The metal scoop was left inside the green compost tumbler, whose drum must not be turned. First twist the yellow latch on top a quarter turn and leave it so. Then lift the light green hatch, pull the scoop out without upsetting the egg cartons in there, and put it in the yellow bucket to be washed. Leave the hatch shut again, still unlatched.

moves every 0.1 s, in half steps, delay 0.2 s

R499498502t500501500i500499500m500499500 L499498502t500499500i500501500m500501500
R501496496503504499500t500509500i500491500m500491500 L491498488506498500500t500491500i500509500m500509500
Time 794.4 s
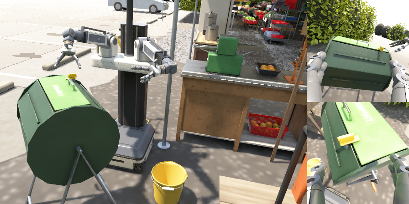C525 R367622632511573432402495479126t500425646i512574647m488574647e371583694 L482620604411507456455480587126t500575645i512426647m488426647e527612655

R501492485508512496500t500512500i500488500m500488500 L479498469515494501500t500488500i500512500m500512500
R504486476510520495500t500511500i500489500m500489500 L464498451523490502500t500489500i500511500m500511500
R506484472515524495500t500508499i500490499m500490499 L451498440529488502500t500491500i500511500m500511500
R508484471515526493500t500507500i500489500m500489500 L441494434532486501500t500493500i500511500m500511500
R508484471518528492500t500506500i500489500m500489500 L434492436533484501500t500494500i500511500m500511500
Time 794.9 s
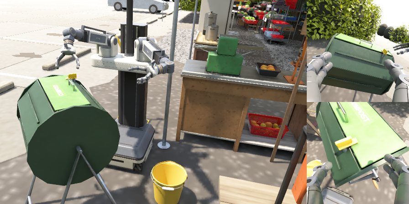C525 R368620628507576436401499488107t500437646i512561647m488561647e373581690 L477620597413512453452469582108t500563646i512438647m488438647e524610651

R509486474518530492500t500506500i500488500m500488500 L428492440535484502500t500494500i500511500m500511500
R512486477518530492500t500507500i500489500m500489500 L423490447535484502500t500494500i500511500m500511500
R516486480518530492500t500508500i500489500m500489500 L421488453533484501500t500493500i500511500m500511500
R516486480518530492500t500508500i500488500m500488500 L419486460533484501500t500492500i500512500m500512500
R515488482518528492500t500508500i500488500m500488500 L416486468535484502500t500491500i500512500m500512500
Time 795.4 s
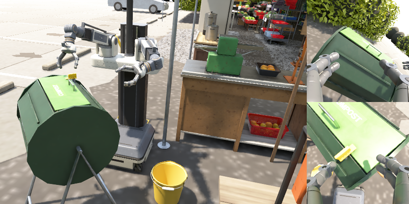C525 R370617621497586449402507517078t500448646i512543647m488543647e379572674 L457619580419528448442444560079t500552646i512456647m488456647e503601637

R515488486518528492500t500509500i500488500m500488500 L413486475535484502500t500491500i500512500m500512500
R515488488518530492500t500509500i500489500m500489500 L413488482533484501500t500491500i500512500m500512500
R515490488516530491500t500510500i500495500m500495500 L415488489533484501500t500491500i500512500m500512500
R515490488516528491500t500512500i500495500m500495500 L417490496535484502500t500489500i500506500m500506500
R516490491518528492500t500512500 L419490501535486502500t500488500i500505500m500505500
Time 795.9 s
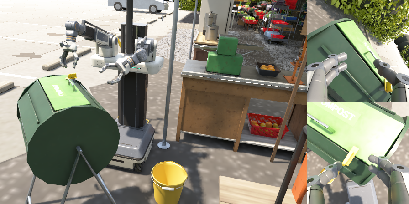C525 R374615617493593465410510543050t500461646i512528647m488528647e383566661 L435617573426543448436429531049t500539646i512473647m488473647e482592630

R516490491518528492500t500504499i500494499m500494499 L421492506535486502500t500487500
R516492491518530492500t500514496i500487497m500487497 L424492511535486502500t500495499i500505499m500505499
R513492492518528492500t500505499i500497499m500497499 L427496514535484502500t500486495i500512496m500512496
R513492492518528492500t500513497i500494498m500494498 L430496518533484501500t500495498i500503499m500503499
R513492492515526493500t500497502i500507502m500507502 L436498520533486501500t500499501i500497501m500497501
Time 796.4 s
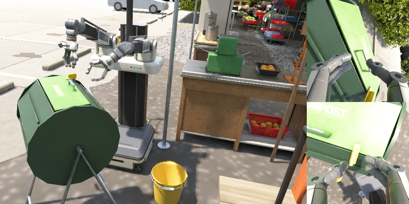C525 R377613615494598480424508564027t500475644i512519645m488519645e386563651 L416616574431557454435424503030t500526646i512479647m488479647e466585627

R511492493515524493500i500506501m500506501 L443500522531488503500
R510492495513522494500 L453500519527488501500
R510492495513520494500 L459498519525490502500
R510494495510518495500 L466498518521492501500
R506494496510516495500 L471500515519492500500
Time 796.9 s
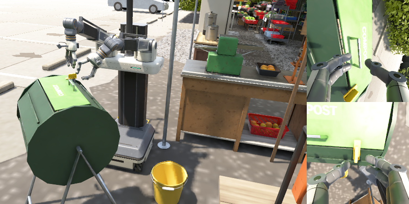C525 R380612613497600494440503580032t500475646i512524646m488524646e386560640 L402617579436567463437426474028t500523646i512479647m488479647e451580625

R505494498 L481500512513494500500
R502496501503504499500 L491498507
hold
hold
hold
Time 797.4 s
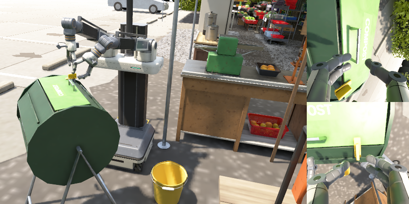C525 R382612612500600500448500585033t500474646i512525646m488525646e386559635 L396617581437571468440429463028t500524646i512479647m488479647e444578624

hold
L501496503
R501494503 L501494504
hold
L501496503
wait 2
R501518503t500505500i500496500m500496500
R501540503
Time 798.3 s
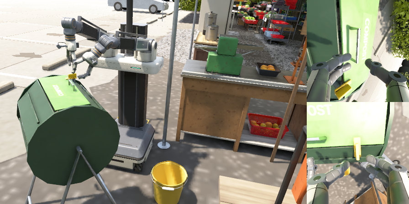C525 R382611612500600500448500585033t500474646i512525646m488525646e386559635 L396617582437571468440429463028t500524646i512479647m488479647e444578624

R501552503t500505500i500496500m500496500
R499548502t500503499
R499542502t500510496i500493498m500493498
R501536503t500503499i500499500m500499500
R501530503t500507498i500495499m500495499
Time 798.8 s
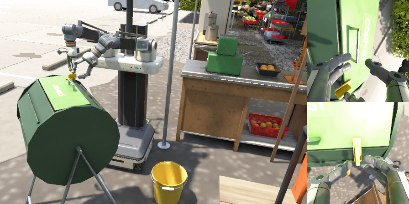C525 R382621612500600500448500585024t500479645i512521646m488521646e386567635 L396617581437571468440429463028t500524646i512479647m488479647e444578624

R501522503t500495502i500502501m500502501
R501510503
R501502503i500502501m500502501
hold
hold
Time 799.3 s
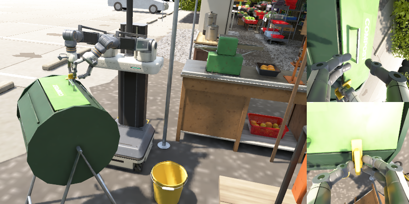C525 R382628612500600500448500585019t500482645i512518646m488518646e386573636 L396617582437571468440429463028t500524646i512479647m488479647e444578624

Rt500504500i500496500m500496500
Ri500495500m500495500
Rt500504500
Rt500504500i500495500m500495500
Rt500504500i500495500m500495500
Rt500504500i500495500m500495500
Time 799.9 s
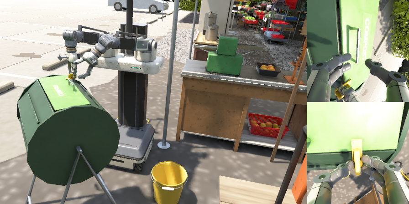C525 R382628612500600500448500585014t500484645i512515646m488515646e386573636 L396617582437571468440429463028t500524646i512479647m488479647e444578624

Rt500504500i500495500m500495500
Rt500499500i500494500m500495500
Rt500501500i500499500m500499500
Rt500514494i500490495m500489495
Rt500527486i500481490m500481490
Rt500534478i500473485m500473485
R502500501498490499500m500472484
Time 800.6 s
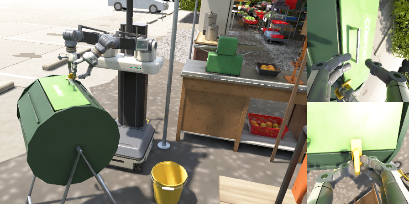C525 R381628612500600500448500585007t500487646i512511647m488511647e386573636 L396617582437571468440429463028t500524646i512479647m488479647e444578624

R502500501498472499500i500472484
R500500500499450497500
R502500501499430497500
R502500501499418497500
R502500501497410497500
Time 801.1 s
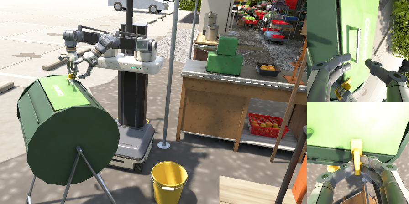C525 R381628612500600501429499570006t500488645i512511647m488511647e386573635 L396617582437571468440429463028t500524646i512479647m488479647e444578624

R502500501497406497500
R502500501499404497500
R502500501499406497500
R504500501499410496500
R504500501499420496500
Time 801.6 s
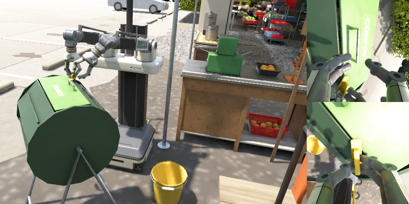C525 R381628612498600500400498499006t500488645i512511647m488511647e386573636 L396617582437571468440429463028t500524646i512479647m488479647e444578624

R504500501501434496500
R503500503501456496500
R503500503501478496500
hold
hold
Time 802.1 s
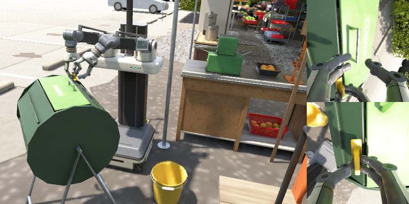C525 R381628612499600500416499446006t500488645i512511647m488511647e386573636 L396617582437571468440429463028t500524646i512479647m488479647e444578624

Rt500525486i500478489m500478489 L496502499t500499500
R504496501t500509496i500492497m500492497 L492506497
R504486501t500499500i500501500m500501500 L491510497498498499500
R504474501501498498500t500498500i500502500m500502500 L491510497
R501452503498498499500t500497500i500504500m500504500 L491510497498498499500
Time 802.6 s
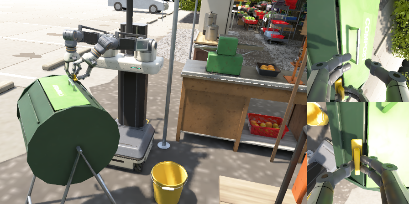C525 R381628612499600500416499446007t500487645i512512647m488511647e386573636 L395619581437571467440429463027t500523646i512479647m488479647e443579624

R499442504497498503500t500496500i500505500m500505500 L491508497
R497454508489498513500t500488500i500512499m500512499 L489510496496498499500
R496476511481498523500 L489510496
R495494515475500527500 L491510497
R495500513475500529500m500504500 L491510495
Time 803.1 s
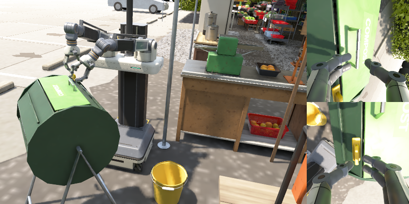C525 R381618612494600494417492445023t500480646i512520647m488519647e387565638 L393622579438571465439429464027t500523646i512479647m488479647e441581623

R495502513475498529500i500501500 L491510495498498499500
R495502513475496527500 L491508497
R495502515475498527500 L492506499
R495504515475498529500 L492508497
R495504515475498529500 L492508497
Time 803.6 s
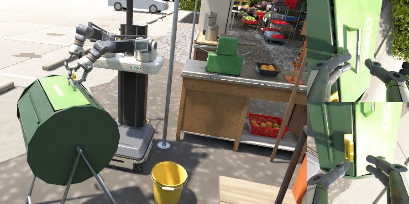C525 R378619615468590471425457450034t500474645i512525646m488525647e400571656 L390625578439571464440429464027t500523646i512479647m488479647e438584623

R495506515475498529500 L492506497
R496506518475498529500 L492504497
R495506520475498527500 L494504498
R494506521476498525500 L496504501
R494506521479498524500 L496504501
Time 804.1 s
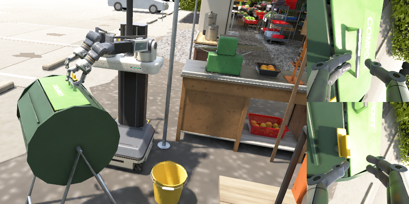C525 R377620618449573454439432460034t500474645i512525646m488525647e407580668 L388627576439571464440429464027t500523646i512479647m488479647e436586621

R496504522482498521500 L496502501
R498502518486498516500 L496500499
R500502513492500510500
hold
L501498503
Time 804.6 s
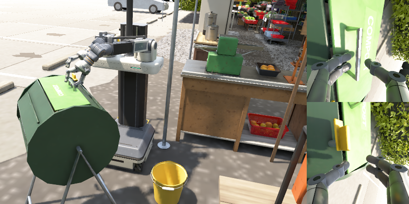C525 R375621622439555443453417471034t500474645i512525646m488525647e411591681 L387629576439571464440429464027t500523646i512479647m488479647e435587621

hold
Lt500495500i500505500m500505500
Lt500494500
Lt500494500i500506500m500506500
Lt500494500i500506500m500506500
Lt500494500i500506500m500506500
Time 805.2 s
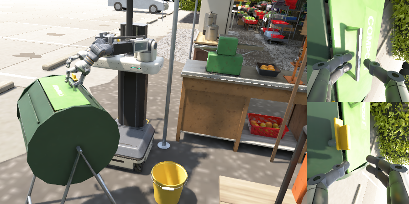C525 R375621622438554443453416472034t500474645i512525646m488525647e412592682 L387629576439571464439429464021t500519646i512482647m488481647e435587621

Lt500495500i500506500m500506500
Lt500497499i500503499m500503499
Lt500493497i500506498m500506498
L499494502501500498500t500499500i500501500m500501500
L496482499501500496500
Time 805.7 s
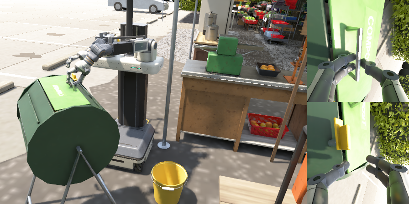C525 R375621622438554443453416472034t500474645i512525646m488525647e412592682 L387629576439571464440429464006t500512646i512489647m488489647e435587621

L494470498503500492500m500499501
L491460497505500491500
L487458493505500491500
L486460493505500491500i500502499m500502499
L487468495505500493500
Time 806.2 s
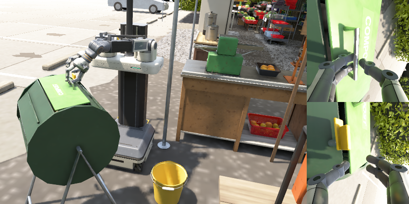C525 R375621622438554443453416471034t500474645i512525646m488525647e412592682 L386624575442574466436433462005t500511646i512489647m488489647e432582619

L492478499i500503499m500503499
L497490501501500498500m500503499
Li500503499
Li500503499
R498498499t500504500i500496500m500496500 Lm500503499
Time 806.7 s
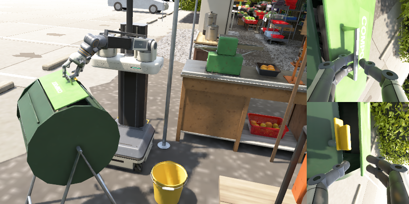C525 R375621622438554443453416471034t500474645i512525646m488525647e412592682 L383618574446578468433437460004t500511646i512489647m488489647e428575616

R487502493497500503500t500505500i500490500m500495500
R476508485495500509500i500496500 Li500503499
R471512481494500511500t500505500i500495500m500495500
R473512482495500509500t500505500i500497500m500495500
R477508488493500508500t500501500i500499500m500499500
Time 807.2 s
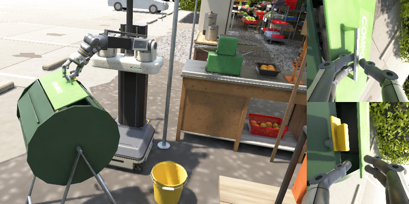C525 R372623620436550442456414473024t500479645i512519646m488520647e410595679 L383619574446578468433437460003t500511646i512490647m488490647e428575616

R482506491t500505498i500496499m500496499
R491502497497500503500t500502500i500499500m500498500
R496498499499500502500t500507498i500495499m500495499 Lm500502499
Rt500510497i500492498m500492498
Rt500510496i500492497m500492497
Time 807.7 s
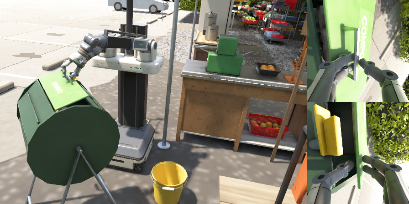C525 R367625616434545440461411477015t500484644i512516646m488517646e408599678 L383619574446578468433437460003t500511646i512491647m488491647e428575616

Rt500495502i500502501m500501501
Rt500492503 L501494503t500504500i500498499m500499499
Rt500491503m500503501 Lt500512500i500489499m500489499
Rt500496502 Li500487499m500487499
Rt500499500 Li500487499m500487499
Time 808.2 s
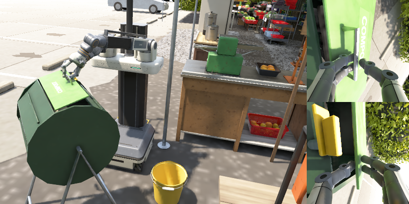C525 R367625616434545440461411476012t500486644i512515646m488515647e408599678 L383619574446578468433437460004t500511646i512490647m488490647e428575616

Rt500501500m500499500 Li500491499m500491499
Rm500499500
L503494503i500500501m500500501
Rt500502499 L515484512i500503501m500503501
R499494502 L533470520i500504501m500504501
